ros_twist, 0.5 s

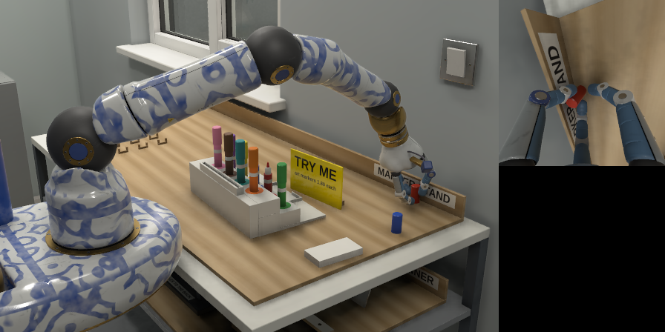R 748 -112 37, 42 -5 -91, -68 64 -35, 21, tips 0 -17 147, 17 10 147, -17 10 147. Base. Camera -271 -960 612, 53 77 -37, 82 -57 -2

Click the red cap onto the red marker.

twist: {linear: {x: 0.000, y: 0.000, z: 0.000}, angular: {x: 0.00, y: 0.00, z: 0.00}}
gripper: {position: 0.000}
thumb: {thumb_x: 0.000, thumb_y: 0.028, thumb_z: -0.008}
index: {index_x: -0.014, index_y: -0.008, index_z: -0.001}
middle: {middle_x: 0.014, middle_y: -0.007, middle_z: -0.006}
cmd_vel: {linear: {x: 0.000, y: 0.000}, angular: {z: 0.000}}
